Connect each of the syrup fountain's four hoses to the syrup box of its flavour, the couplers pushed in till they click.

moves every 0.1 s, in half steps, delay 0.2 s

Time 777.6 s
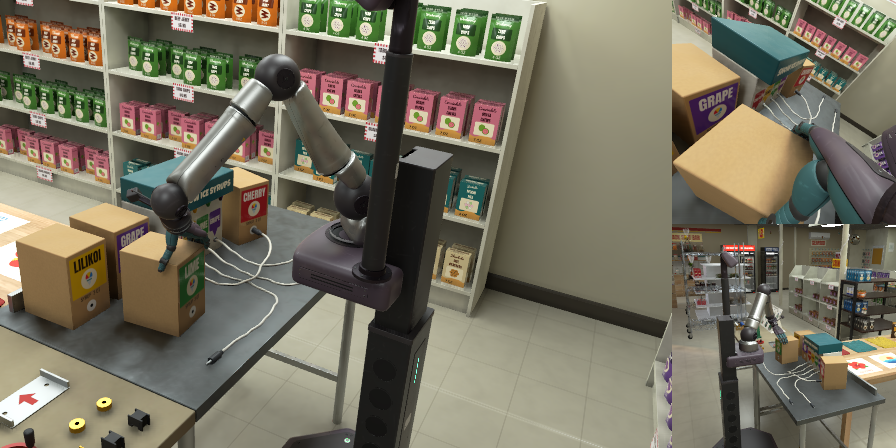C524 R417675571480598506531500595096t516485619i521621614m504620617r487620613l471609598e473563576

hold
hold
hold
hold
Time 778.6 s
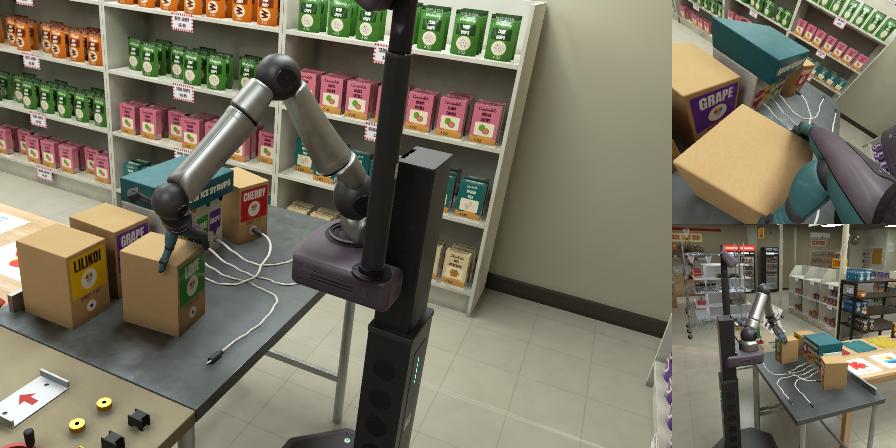C524 R417674570480598506531500595096t516485620i521620614m504619617r487620613l471609599e473562576

R547486490
R545486491
R539486492
R531488494
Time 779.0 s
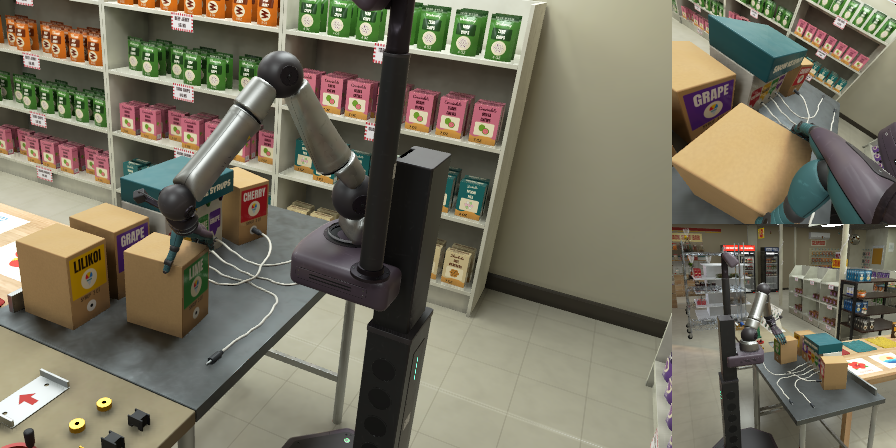C524 R422674569480598506529500596096t520485621i523620614m506619617r489619613l472611598e476560576

R523488496
hold
hold
hold
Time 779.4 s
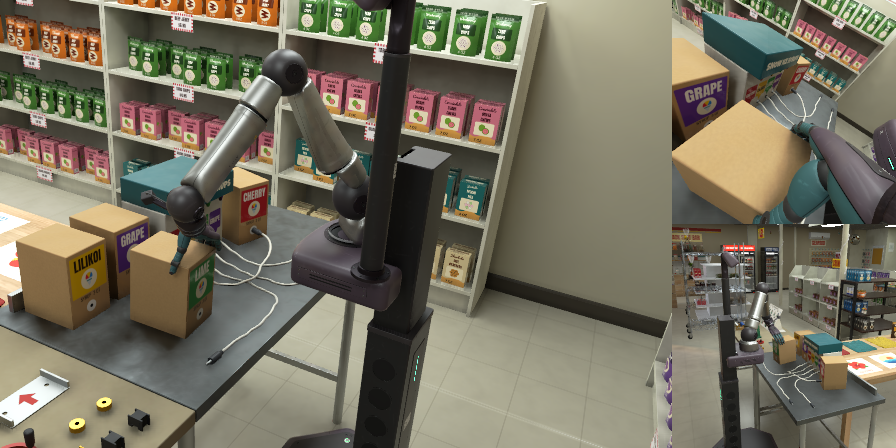C524 R425674568480598506529500596096t522486621i523621614m506619617r489619613l472611597e477560576

R512484500
R513482499
R520480495
R529480495
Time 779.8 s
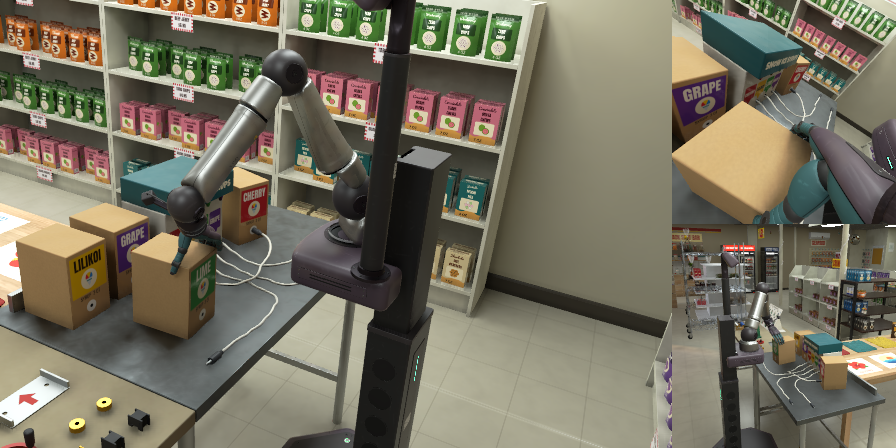C524 R426674568480598506530500596096t521486621i523621614m506619617r489619613l472611597e477560576

R535480492
R535480492
R531480494
R525480495
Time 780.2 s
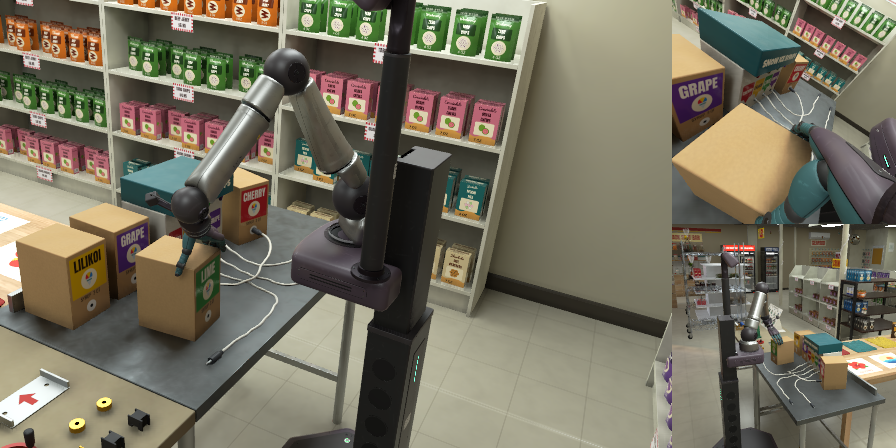C524 R429674567481598506529500596096t519486621i523621614m505620617r488620613l472612597e479559575

R519480496
hold
hold
R505480502
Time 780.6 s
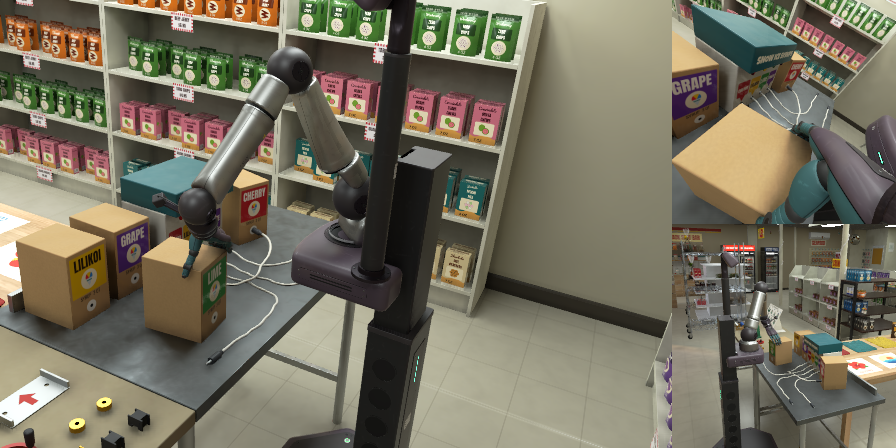C524 R432674566480598506529500596096t518486621i522621614m505620617r488620613l472612597e480558575

hold
R505480504
R509482509501504502500
R516482512501506502500
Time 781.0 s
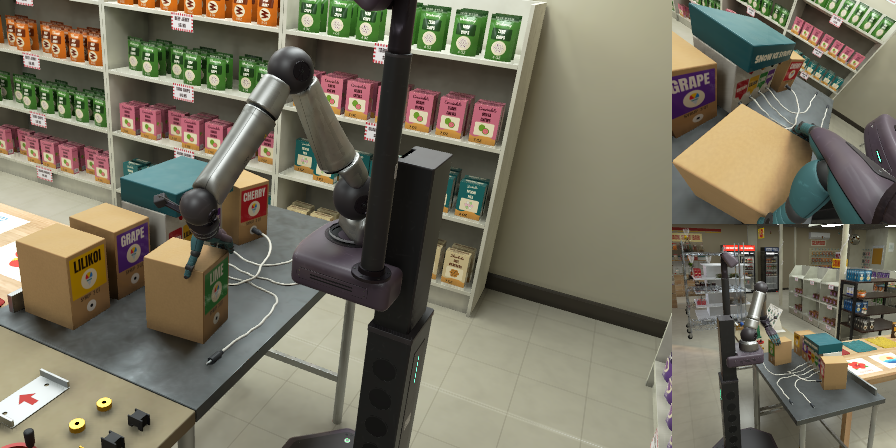C524 R433674565480598506530500595096t516486621i522621614m504620617r487620613l472612597e480558575

R522482515501508502500
R526482518502510499500
R529482518502510499500
R531482519503510498500
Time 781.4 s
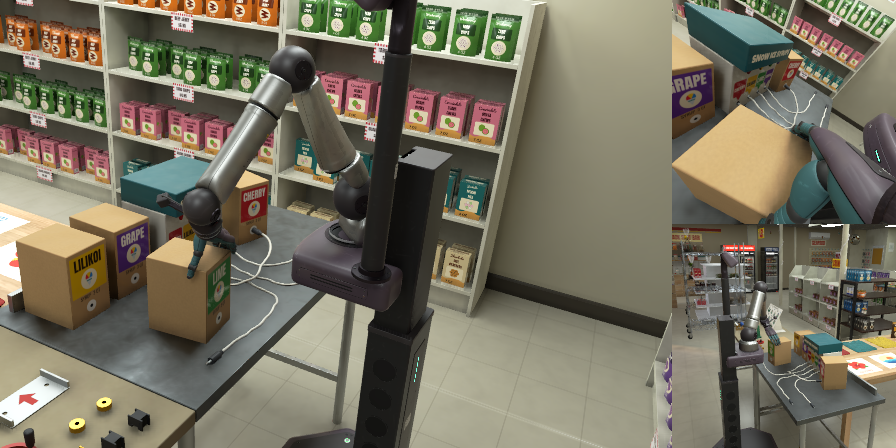C524 R435674566480598506531501595096t515486621i523620614m505620617r488621613l472612597e482557576

R530484517503510498500
R526484513
R519486510506508499500
R516486507
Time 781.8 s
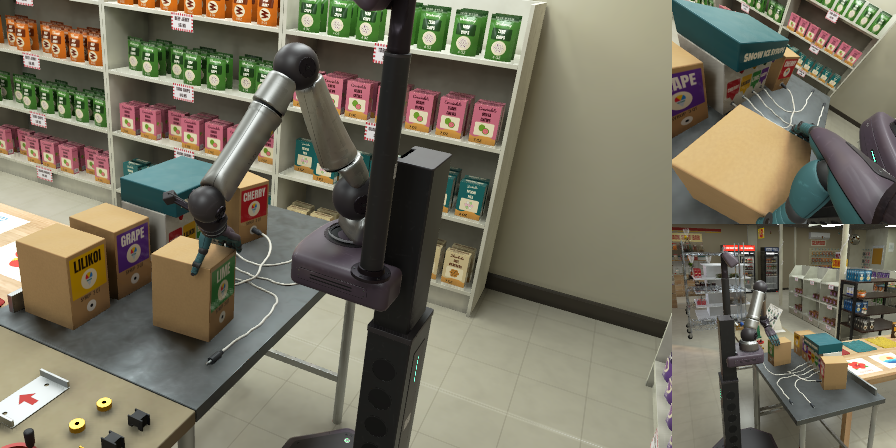C524 R438674568480598506533501594096t518485621i523620614m505620617r489620613l472612597e484556577

hold
hold
hold
R509482509500506500500
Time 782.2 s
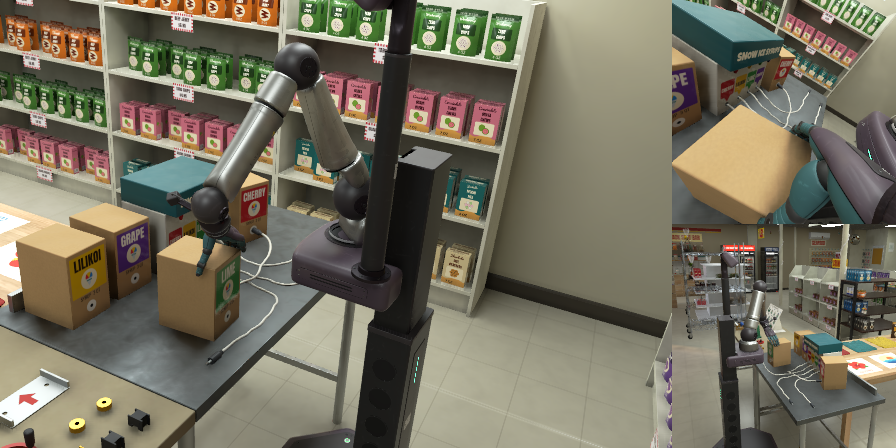C524 R440674569481598508535499594096t515486621i522620614m504620617r488621613l472612597e483556576

R517482514
R524484519502508499500e522490502
R529484518e521490500
R530484517503508498500
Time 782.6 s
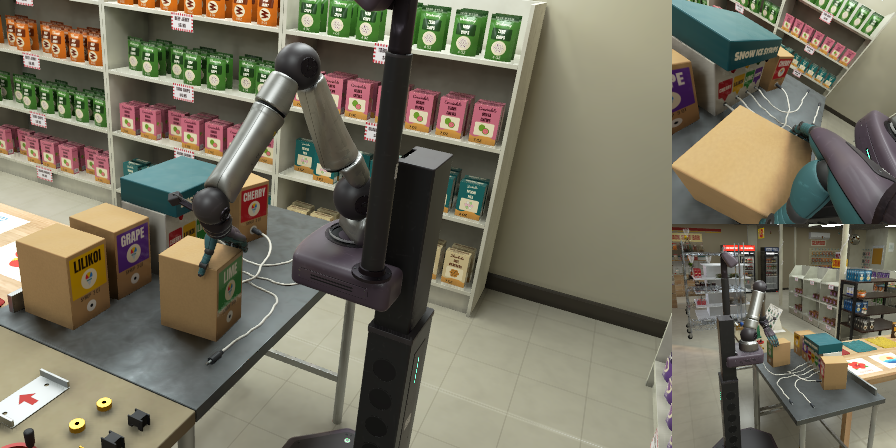C524 R441674569481598508535500594096t514486621i522620614m504620617r488621613l472612597e484556577

R528470514502508499500
R528472514
R525474511504508500500
R517476506
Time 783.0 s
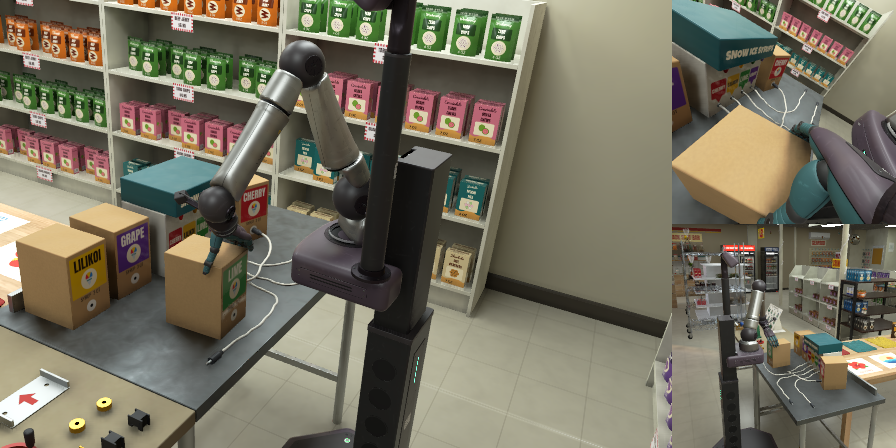C524 R444673572481598508537499593096t516485621i523620614m505620617r488621613l472612597e487554577

hold
hold
hold
hold
